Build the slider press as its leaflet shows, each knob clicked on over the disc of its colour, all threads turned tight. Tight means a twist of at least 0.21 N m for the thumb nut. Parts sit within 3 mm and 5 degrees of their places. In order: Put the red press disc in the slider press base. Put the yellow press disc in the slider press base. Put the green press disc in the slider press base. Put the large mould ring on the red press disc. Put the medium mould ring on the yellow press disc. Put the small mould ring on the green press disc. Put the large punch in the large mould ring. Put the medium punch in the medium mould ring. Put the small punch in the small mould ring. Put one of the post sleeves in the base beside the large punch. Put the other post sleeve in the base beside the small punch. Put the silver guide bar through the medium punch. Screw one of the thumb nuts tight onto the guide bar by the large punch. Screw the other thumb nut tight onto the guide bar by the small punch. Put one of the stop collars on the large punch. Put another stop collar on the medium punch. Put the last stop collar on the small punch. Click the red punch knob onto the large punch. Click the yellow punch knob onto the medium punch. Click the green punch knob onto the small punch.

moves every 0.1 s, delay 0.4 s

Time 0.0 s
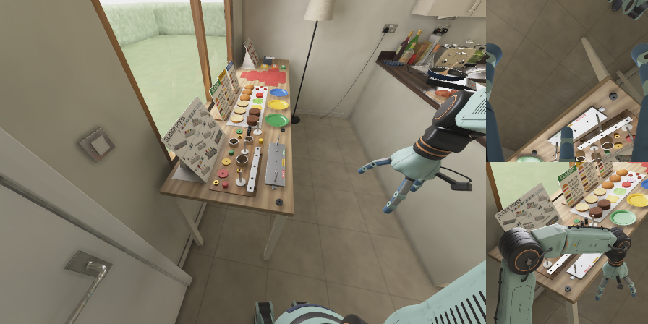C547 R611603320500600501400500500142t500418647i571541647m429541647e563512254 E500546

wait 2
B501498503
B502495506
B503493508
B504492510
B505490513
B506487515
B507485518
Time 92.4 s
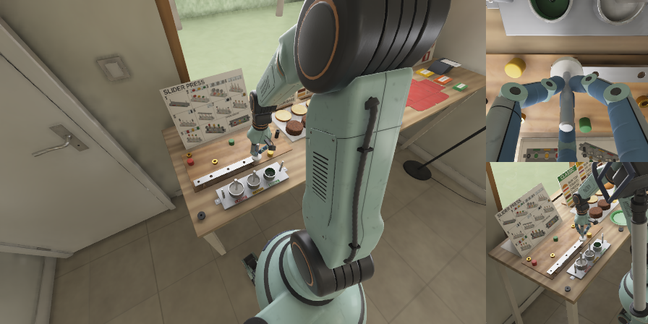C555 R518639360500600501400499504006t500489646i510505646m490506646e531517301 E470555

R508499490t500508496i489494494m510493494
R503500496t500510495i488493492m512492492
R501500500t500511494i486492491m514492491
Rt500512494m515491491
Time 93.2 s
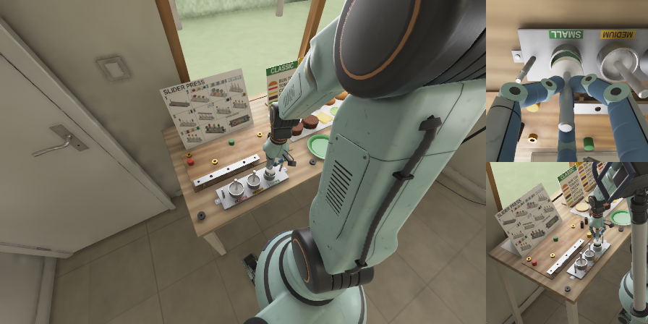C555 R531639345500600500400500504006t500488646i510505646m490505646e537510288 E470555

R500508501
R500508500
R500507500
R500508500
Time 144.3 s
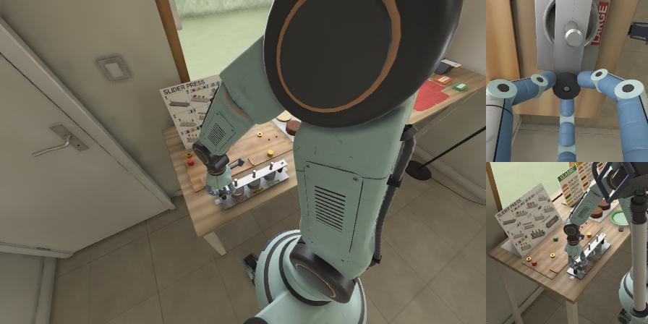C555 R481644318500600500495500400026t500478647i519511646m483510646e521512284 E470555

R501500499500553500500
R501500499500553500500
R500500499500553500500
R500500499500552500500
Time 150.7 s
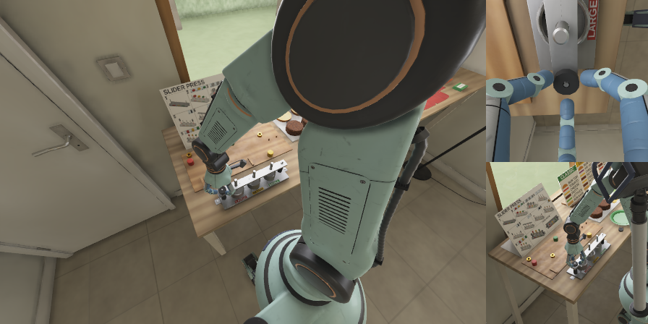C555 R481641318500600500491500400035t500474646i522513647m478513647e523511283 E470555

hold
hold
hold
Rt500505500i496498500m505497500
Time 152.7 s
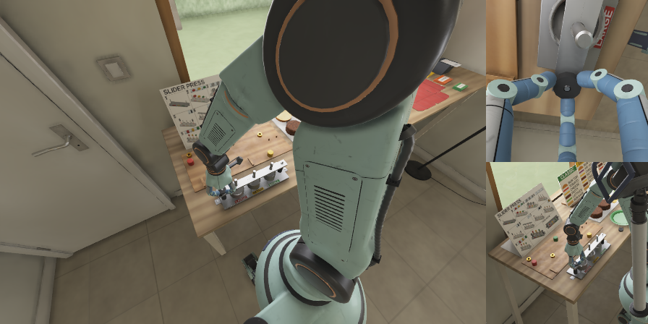C555 R480644318500600500515500401026t500478647i519510646m483511647e521512284 E470555

R501500499500553500500
R500500499500553500500
R500500499500553500500
R500500499500553500500
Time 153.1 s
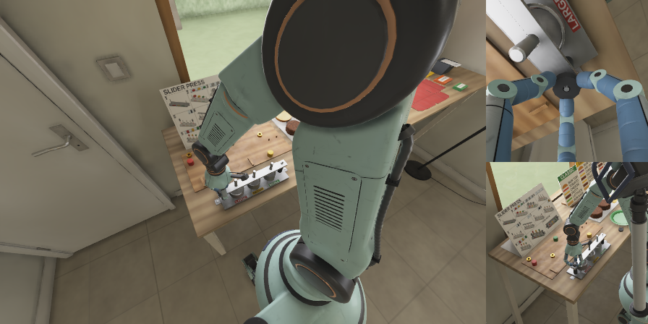C555 R480644318500600500431500427025t500478647i518510646m483510646e521512284 E470555

R500500499500553500500
R500500499500553500500
R500500499500553500500
R500500499500554500500
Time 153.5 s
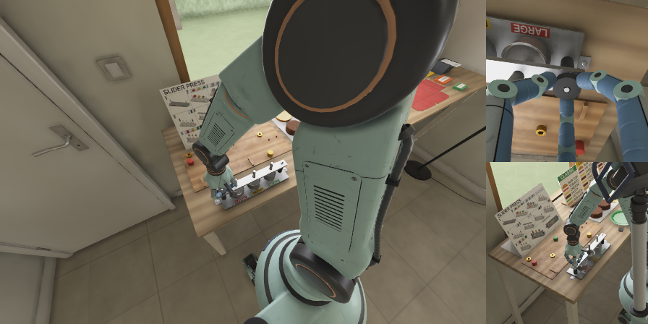C555 R481644318500600500401500489026t500478646i518510646m482510646e521512284 E470555

R500500499500554500500
R500500499500553500500i491493496m511492495
R499500499500553500500
R499500500501554500500
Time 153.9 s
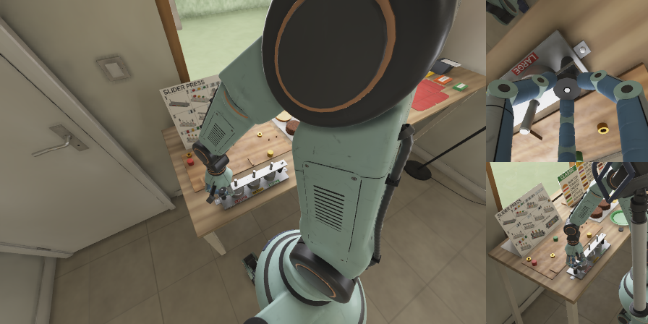C555 R481644318500600500430500571025t500479646i518511646m482510646e521512284 E470555

R500500500501553500500
R500500499500553500500
R500500500500553500500
R500500500500553500500i489493495
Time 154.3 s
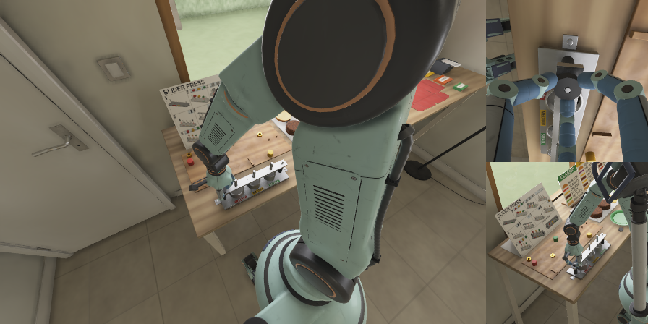C555 R481644318500600500504500600026t500479646i518511646m482511647e521512285 E470555

R499500500500553500500
R500500500500553500500
R500500500501553500500
R500500500501540500500
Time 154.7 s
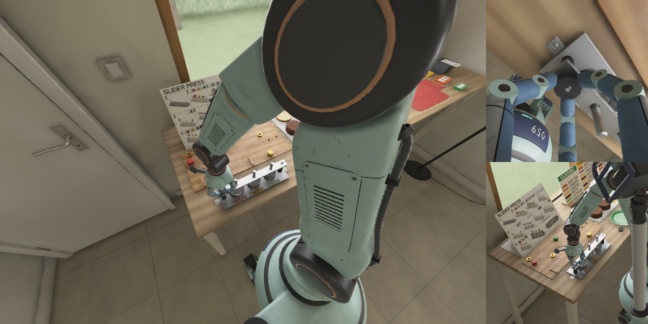C555 R481644318500600500568500573025t500479646i519511646m483511646e521512285 E470555

R500500500500520500500
hold
hold
Rt500507497i491496496m508494496
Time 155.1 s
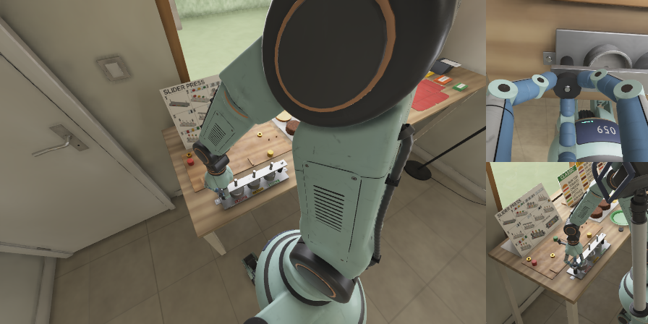C555 R481644318500600500600500492025t500479646i519510646m483510646e521512285 E470555

Rt500502499i497499499m503498499
R500499500t500499500i501500500m499501500
Rt500497500i503501500m497502500
Rt500497500i503502500m497502500
hold
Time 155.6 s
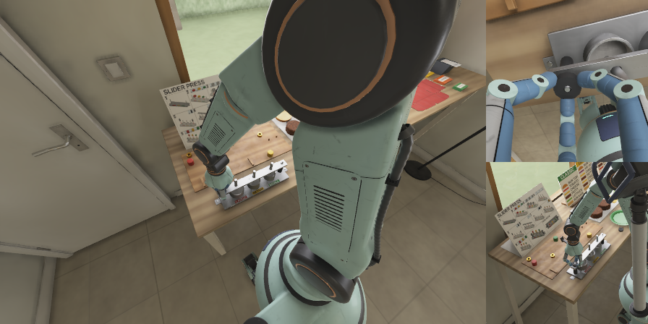C555 R481644318500600500597500475027t500478647i519511647m483511647e521512285 E470555

Rm497501500
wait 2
R500498500
R500496500500497500500
R500496500500478500500
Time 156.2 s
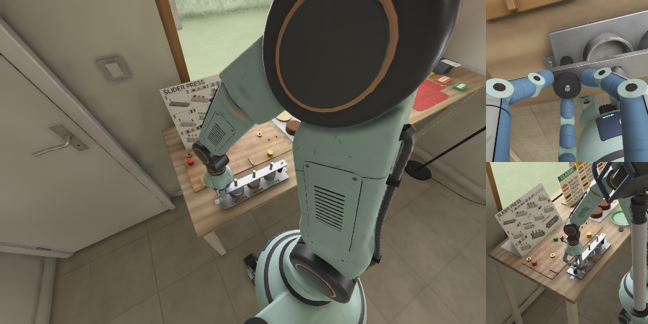C555 R481644318500600500597500475034t500474647i523512647m479513647e521512284 E470555

R500497500500457500500
R500497500500449500500
R500498500500447500500
R500499500500447500500
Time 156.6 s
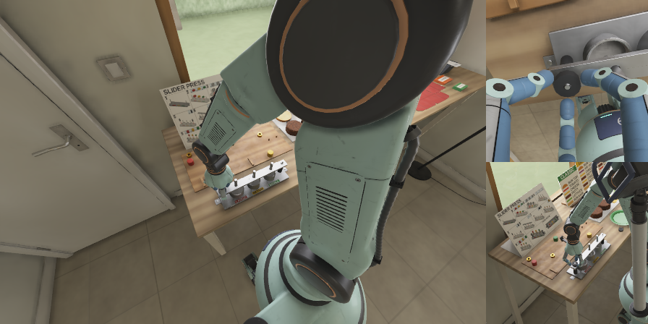C555 R481643318500600500598500481035t500474647i523513647m478513647e522512284 E470555

R500499500499447500500
R500500500499447500500
R500500500500447500500
R500500500500446500500
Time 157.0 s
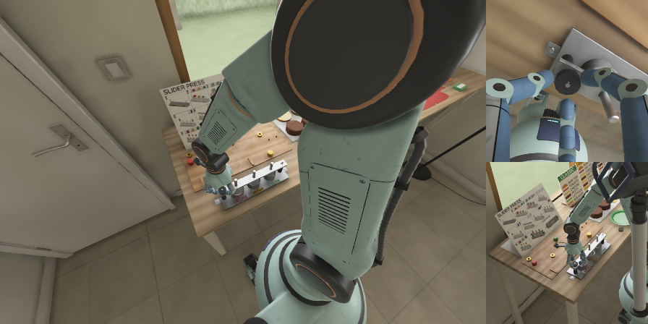C555 R481642318500600500584500554035t500474647i523513647m478513647e523511283 E470555

R500500500500447500500
R500500500500448500500
R500500500500447500500
R500500500500446500500
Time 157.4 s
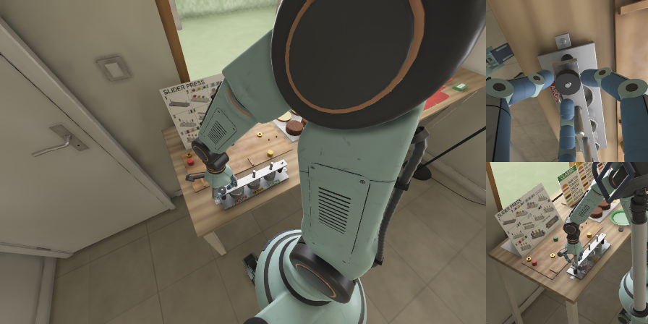C555 R481641318500600500518500598035t500474647i523513647m478513647e523511283 E470555

R500500500500447500500
R500500500500447500500
R500500500500447499500
R500500500500447499500
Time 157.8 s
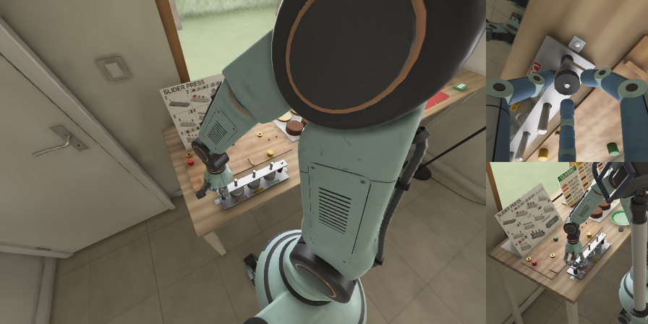C555 R481641318500600500442499581035t500474647i523513647m478513647e523511283 E470555

R500500500499447500500
R500500500499447500500
R500500500500447500500
R500500500500447500500
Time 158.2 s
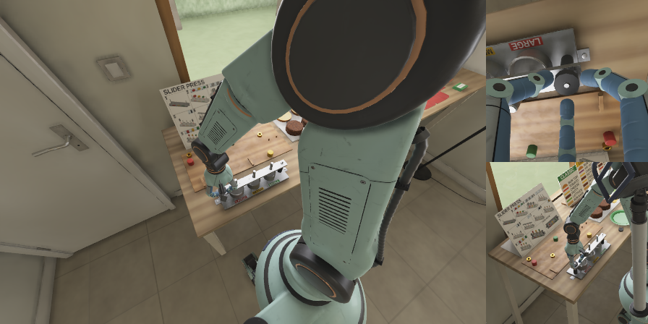C555 R481641318500600501401500514035t500474647i523513647m478513647e523511283 E470555

R500500500500447500500
R500500500500447500500
R500500500500447500500
R500501500500447500500
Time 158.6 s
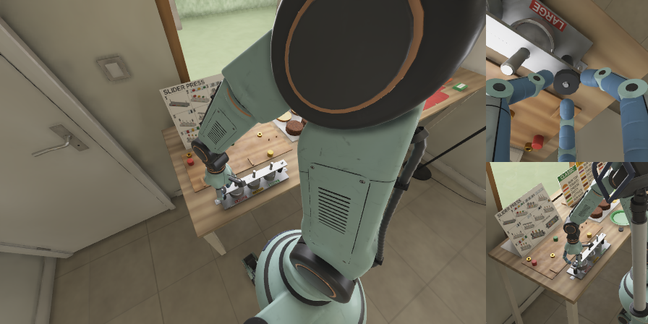C555 R481641318500600500421500438035t500474647i523513647m478513647e523511283 E470555

R500502500500447500500
R500502500500447500500
R500502500500451500500
R500503500500470500500
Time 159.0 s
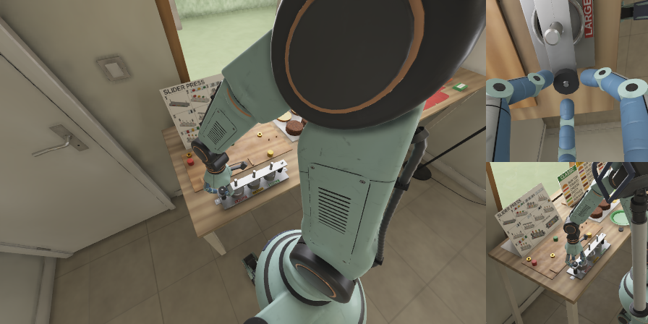C555 R481641318500600500490500400035t500474647i523513647m478513647e523511283 E470555

R500505500500490500500
hold
hold
hold
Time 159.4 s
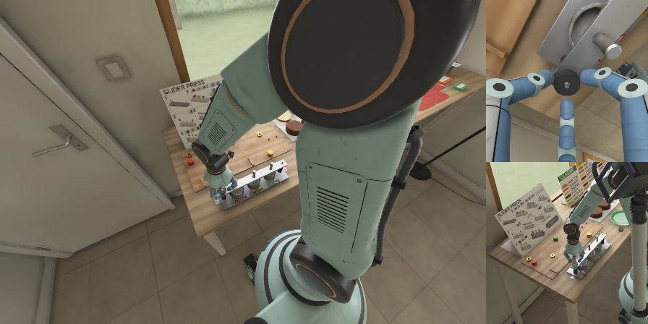C555 R480642318500600500560500420035t500474647i523513647m478513647e522512284 E470555

Rt500505500i495498500m505497500
hold
Rt500505500i495498500
Rt500500499i498499500m505497500
Rt500503498i496498498m503498498
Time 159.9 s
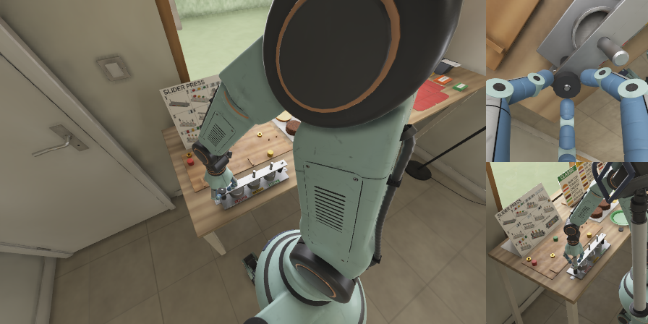C555 R480644318500600500563500422035t500475647i523513647m478513647e521512284 E470555

Rt500507497i492495496m507496496
Rt500509497i490494495m509495495
hold
R500500500500503500500
R500500500500522500500t500508497i490494495m509495495
R501500500500543500500
R501500500500551500500m510494496
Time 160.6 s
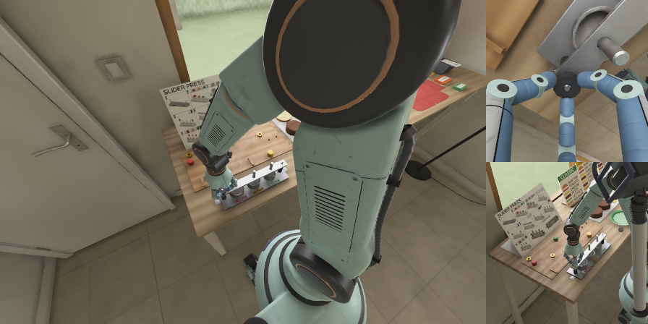C555 R480644318500600500563500422026t500479646i518511646m483510646e521512284 E470555

R500499499500553500500t500509497i489493495m510494495
R500500499500553500500
R501500500500553500500i489494495
R501500500500553500500
